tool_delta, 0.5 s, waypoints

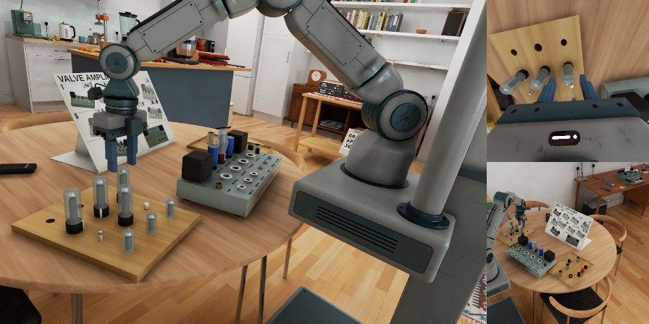R -245 280 641, 0 100 0, 42 0 91, 47. Base. Camera 1128, 5 35 93, 99 -13 0

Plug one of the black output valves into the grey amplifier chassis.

R500500543 B500500500
